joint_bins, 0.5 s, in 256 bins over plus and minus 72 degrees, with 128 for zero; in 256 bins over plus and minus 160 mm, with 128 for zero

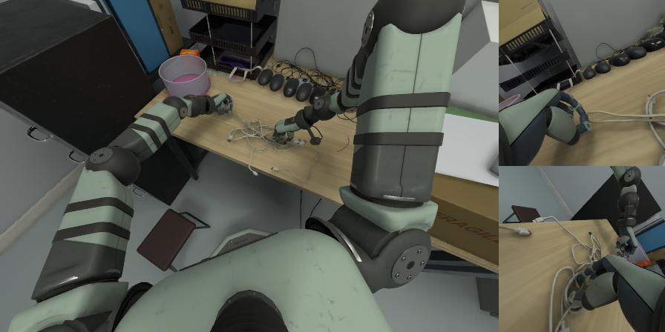R joints 135 13 -31 114 -52 -11 -70, 442 -266 764, -1 1 -100, 57 82 1, 12, tips 13 22 105, 13 56 105, 5 37 62, -8 33 55. L joints 84 2 86 48 26 -7 -66, 654 -130 775, -2 -49 -87, -83 49 -26, 0, tips 16 -38 91, 16 -49 91, 5 -38 53, -8 -36 47. Torso joints 568. Camera 116 -23 1282, 45 -16 -88, -33 -94 0

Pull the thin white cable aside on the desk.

128 128 128 128 128 128 128 45 127 128 128 128 128 128 128 128 128 128 128 128 127 122 124 103 123 113 125 0 128 128 128 128 128 128 128 128 128 128 128 128 128
